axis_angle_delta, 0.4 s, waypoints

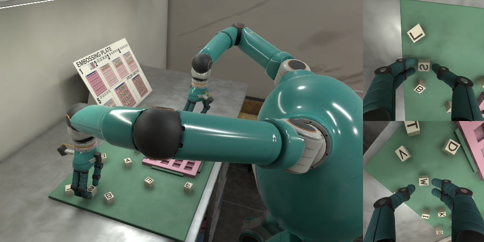R 395 -146 69, 0 0 -100, 58 81 0, 33, tips 0 -26 145, 12 24 147, -12 24 147. L 577 317 40, 1 1 -100, 5 -100 -1, 33, tips 0 25 145, 12 -24 147, -12 -24 147. Base. Camera 160 813 635, 25 -82 -51, -94 -33 6

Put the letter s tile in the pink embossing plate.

right gripper: 3.3; thumb: 0.0 0.0 0.0; index: 0.0 0.0 0.0; middle: 0.0 0.0 0.0
left position: 0.0 0.0 -0.2; gripper: 2.4; thumb: 0.0 -0.5 0.0; index: 0.0 0.5 0.0; middle: 0.0 0.5 0.0
base: 0.0 0.0 0.0
